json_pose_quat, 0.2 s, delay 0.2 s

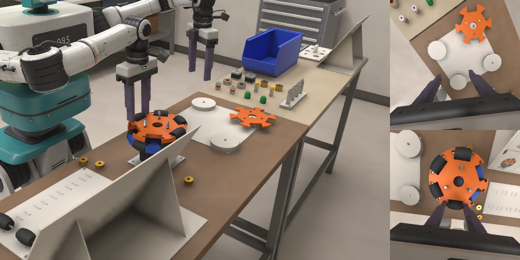R 376 55 1005, 0 0 -100, -7 -100 0, 55. L 409 373 1052, 0 0 -100, 89 -46 0, 87. Base. Camera 1008 -764 1520, -41 78 -48, 87 49 6
{"right": {"position": [0.376, 0.055, 1.005], "rotation": [0.000, -0.999, 0.034, 0.001], "gripper": 0.055}, "left": {"position": [0.409, 0.373, 1.052], "rotation": [0.002, -0.853, -0.521, -0.001], "gripper": 0.087}, "base": [0.000, 0.000, 0.000]}

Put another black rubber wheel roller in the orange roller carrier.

{"right": {"position": [0.376, 0.054, 1.015]}}
